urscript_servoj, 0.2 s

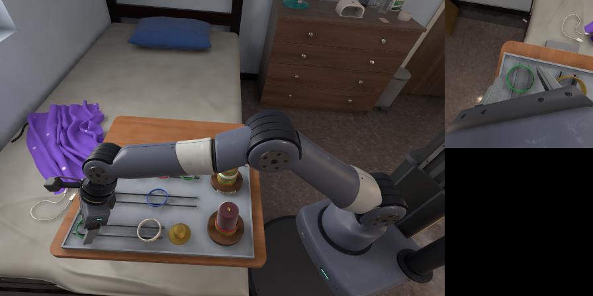R joints 19 63 37 13 57 148, 765 -191 38, 45 5 -89, 14 -99 1, 75. Torso joints 383. Base. Camera 566 165 644, -27 -62 -74, -94 33 7
servoj([0.3239, 1.0939, 0.6396, 0.2347, 0.9873, 2.5886])
rq_move(81)
set_torso([0.383])
set_base([0.000, 0.000, 0.0000])

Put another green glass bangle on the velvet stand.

servoj([0.3240, 1.0930, 0.6663, 0.2387, 0.9501, 2.5780])
rq_move(93)
set_base([0.000, 0.000, -0.0004])
